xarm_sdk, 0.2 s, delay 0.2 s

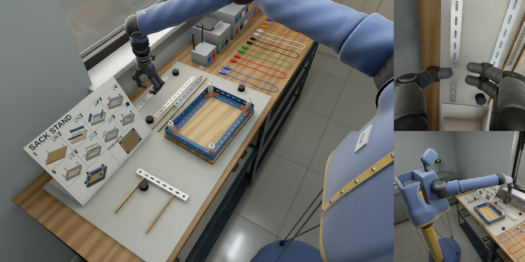R 967 -438 65, 0 0 -100, -99 13 0, 26, tips 0 -25 158, 15 24 160, -15 23 160. Base. Camera 369 443 987, 24 -59 -77, -94 -35 -2
arm.set_servo_cartesian([967.0, -437.6, 64.7, -179.8, 0.2, -97.7])
arm.set_gripper_position(146)
arm.move_thumb(0.0, -25.1, 158.5)
arm.move_index(15.2, 23.6, 159.9)
arm.move_middle(-15.2, 23.5, 160.2)
base.move(0.0, 0.0, 0.0)

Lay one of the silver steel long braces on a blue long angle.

arm.set_servo_cartesian([976.7, -441.5, 45.1, -179.8, 0.1, -97.8])
arm.set_gripper_position(145)
arm.move_thumb(0.0, -25.4, 158.5)
arm.move_index(15.2, 23.5, 160.0)
arm.move_middle(-15.2, 23.4, 160.3)
